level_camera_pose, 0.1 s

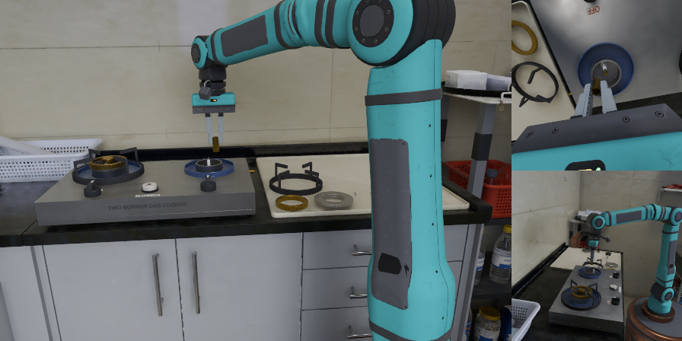R -113 242 1056, 0 100 1, -99 0 -10, 16. Camera 402, 0 30 95, 100 2 0
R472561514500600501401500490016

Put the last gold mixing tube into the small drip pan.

R466565515500600501401500490007
